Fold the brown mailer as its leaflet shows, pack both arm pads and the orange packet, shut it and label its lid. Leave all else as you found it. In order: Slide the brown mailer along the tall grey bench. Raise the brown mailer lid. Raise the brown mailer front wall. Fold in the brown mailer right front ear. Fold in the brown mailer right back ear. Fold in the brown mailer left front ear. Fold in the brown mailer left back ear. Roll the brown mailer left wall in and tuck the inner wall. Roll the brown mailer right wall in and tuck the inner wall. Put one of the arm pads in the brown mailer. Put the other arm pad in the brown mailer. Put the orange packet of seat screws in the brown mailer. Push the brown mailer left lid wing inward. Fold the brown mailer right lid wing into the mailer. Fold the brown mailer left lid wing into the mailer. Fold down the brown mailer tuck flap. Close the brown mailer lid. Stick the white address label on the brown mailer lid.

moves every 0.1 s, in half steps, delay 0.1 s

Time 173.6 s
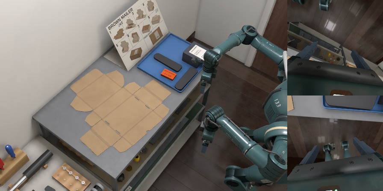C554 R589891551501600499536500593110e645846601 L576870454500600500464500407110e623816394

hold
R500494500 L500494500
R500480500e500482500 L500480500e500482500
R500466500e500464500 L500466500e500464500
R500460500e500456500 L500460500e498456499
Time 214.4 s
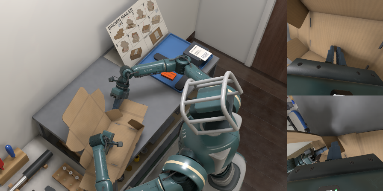C554 R468905517471579445547561564000e557866566 L465918476525588541468548418009e469871381

R496506445520478498500
R488514444520478498500
R479520450520482498500
R474528456518486494500
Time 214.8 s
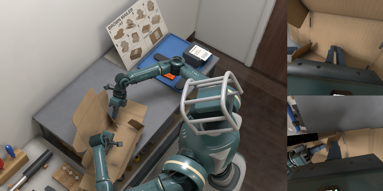C554 R467906506480587455536550579000e549862560 L465918476525588541467548418009e469871381

R466532465515492494500
R462536474515498494500
R469530485511500496500
hold
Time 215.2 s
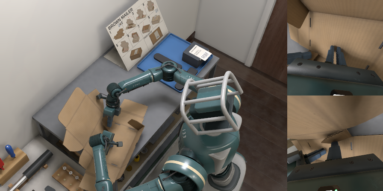C554 R461913499486592464534539586000e538861550 L465918476525588541467548418009e469871381

hold
R499502502
hold
hold
hold
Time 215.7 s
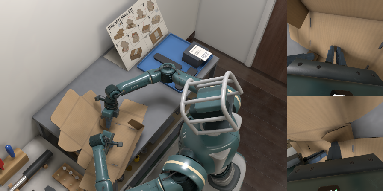C554 R460914498486593465534538586000e536861547 L465918476525588541467548418009e469871381

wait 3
R509494505497500500500
R526478513492500504500
R541472510492500504500
R548482492497500500500
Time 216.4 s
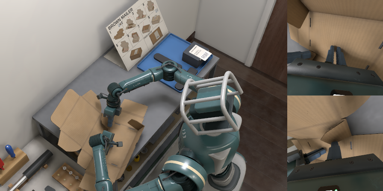C554 R463911500484591462534541585000e539861551 L465918476525588541468548418009e469871381

R550496473504500498500
R550502466508500496500
R540502473507500495500
R519502489
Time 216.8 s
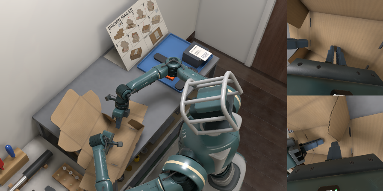C554 R474909494485592465534538586000e544859556 L465918476525588541467548418009e469871381

R504502498
hold
hold
hold
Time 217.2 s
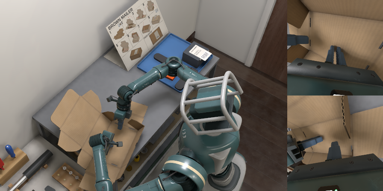C554 R475909494486593465534537586000e544859557 L465918476525588541467548418009e469871381

hold
L507496498497500497491
L508468493
L510446475500500500500
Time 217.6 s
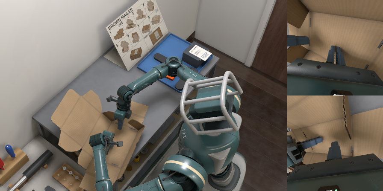C554 R475909494486593465534537586000e544859557 L466917475525588540468547418001e469871381

R501498496 L512440448500498503500
R497502475 L515448424501498506500
R495506449 L518454411499498507500
R495510439e470498468 L521456404499496507500
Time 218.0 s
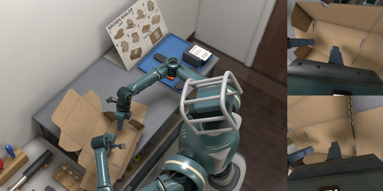C554 R475909490486593465534538586000e543859556 L468906464522589541467546418000e471866372

R495516442e474496471 L521458404499496507500
R494528459e482506478 L527468406499498504500
R495540475e490520484 L534480404497498503500
R496538489 L543492406
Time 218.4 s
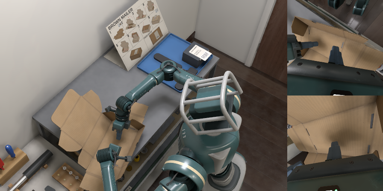C554 R474914480487593465535537586000e538859550 L474898444517590541467544416000e482859352

R500534497 L549506411499500502500
R500530500 L543522424
R499526502 L535536441497502500500
R499528502 L519558467
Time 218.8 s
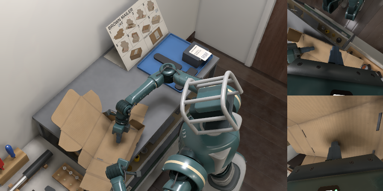C554 R474919479486593465534538586000e537863548 L483900427515590540467543416000e499852336

L504568488498500499500
L498550499
hold
L496502502
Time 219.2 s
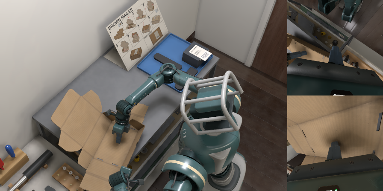C554 R474919479486592465534538586000e537863548 L485910424515591539467542416000e503851333

hold
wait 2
L496500502
hold
L496500502
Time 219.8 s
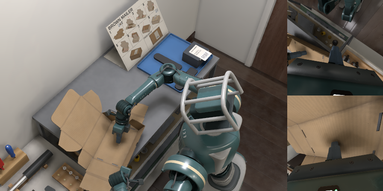C554 R474919479486592465534538586000e537863548 L485910424515591539467542416000e503851333

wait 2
L497502500
L485504506
L466506516
L453504526
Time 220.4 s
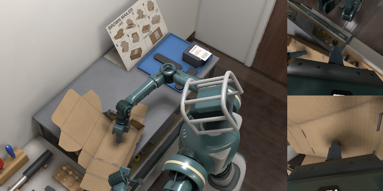C554 R474919479486592465534538586000e537863548 L484910424515591539467542416000e502851334

L449498531
L452490533
L458484536
L465482544e457514540
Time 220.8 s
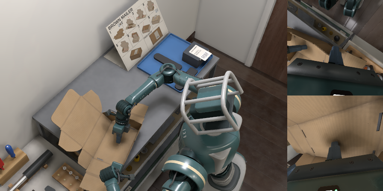C554 R474919479486592465534538586000e537863548 L474909430516591539467542416000e494856340

L474484551499500502500e456510542
L483492556
L493500556496500502500
L502508555496500502500
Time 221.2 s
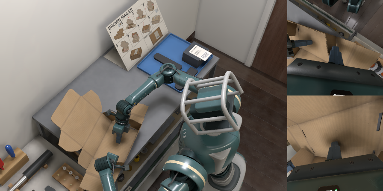C554 R474919479486592465534538586000e537863548 L469906440515591538466541415000e485859349

L511514553496500502500
L521520548494500501500
L529526544494500501500
L534528535496498502500
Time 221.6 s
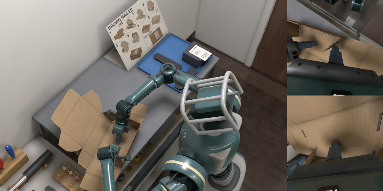C554 R474919479486592465534538586000e537863548 L471908451514593535466538414000e477862359

L538532526496500502500
L518516509
L480490489503500500500
L454472468507498498500
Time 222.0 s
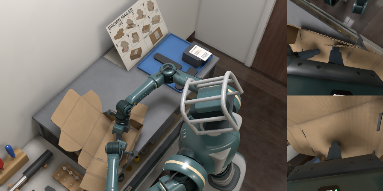C554 R474919479486592465534538586000e537863548 L478913456513594532465534413000e475865364

L451470453508500496500
L444480445509500495500
L429494448513500493500
L414506451519500492500
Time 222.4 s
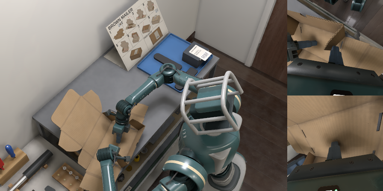C554 R474919479486592465534538586000e537863548 L469907448514592537466540415000e480862355

L406512455522500492500
L404516463522496489500
L407518481520488485500
L410522500519482482500e479514529
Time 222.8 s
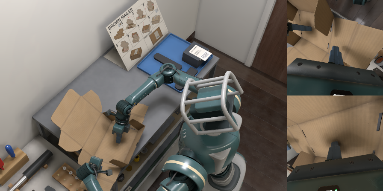C554 R474919479486592465534538586000e537863548 L450909438520584551470555422000e484862350

L409524511519478482500e473518540
L408524515518476481500e470524550
L409526517518474478500e472534557
L423522525517476483500
